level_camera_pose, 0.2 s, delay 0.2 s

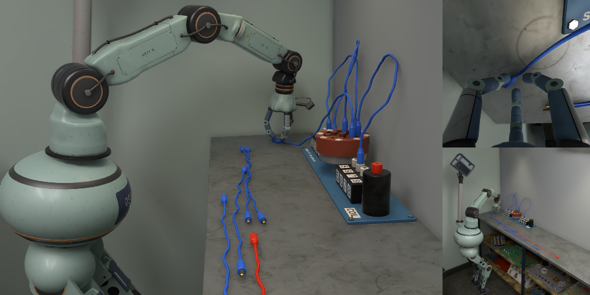R 178 399 1657, -10 99 11, -69 1 -72, 26, tips 0 -21 147, 18 10 147, -18 10 146. Base. Camera 432, -1 25 97, 100 5 0
R545600664490599511431501428026t500500500i500500500m500500500 B500500500

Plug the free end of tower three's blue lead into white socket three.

R545604664490599510430501428026
